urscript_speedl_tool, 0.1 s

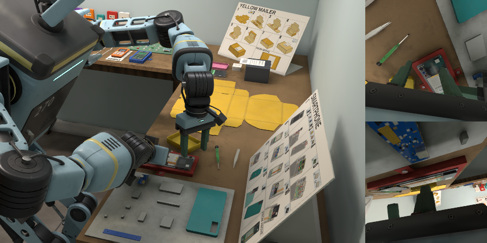R -41 636 963, 29 55 78, -94 0 35, 0. L 60 613 960, 0 100 -1, -82 -1 -57, 60. Base. Camera 676, 2 48 88, 100 -4 0

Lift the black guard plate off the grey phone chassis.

speedl(in_tool([0.000, 0.000, 0.000, 0.00, 0.00, 0.00]), a=5) # right
rq_move(255) # right
speedl(in_tool([-0.016, 0.051, -0.017, -0.01, -0.02, 1.72]), a=5) # left
rq_move(115) # left
set_base([0.000, 0.000, 0.00])
